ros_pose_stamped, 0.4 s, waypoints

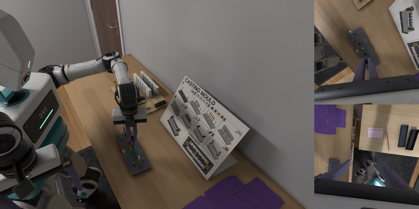R 319 -300 313, 0 0 -100, -82 -57 0, 128. L 462 40 144, -1 1 -100, 99 17 -1, 12. Base. Camera 599 -490 822, -4 74 -67, 100 6 0
right_pose: {position: {x: 0.3195, y: -0.3000, z: 0.3135}, orientation: {x: 0.887, y: -0.462, z: 0.000, w: 0.001}}
right_gripper: {position: 0.1280}
left_pose: {position: {x: 0.4622, y: 0.0399, z: 0.1440}, orientation: {x: -0.646, y: -0.763, z: 0.000, w: 0.006}}
left_gripper: {position: 0.0120}
base: {forward: 0.0000, left: 0.0000, turn_left: 0.000}

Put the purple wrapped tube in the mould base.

right_pose: {position: {x: 0.3195, y: -0.3001, z: 0.3134}, orientation: {x: 0.887, y: -0.462, z: 0.000, w: 0.002}}
left_pose: {position: {x: 0.4703, y: 0.0230, z: 0.0900}, orientation: {x: -0.646, y: -0.763, z: 0.001, w: 0.000}}
left_gripper: {position: 0.0000}
base: {forward: 0.0001, left: 0.0000, turn_left: 0.000}
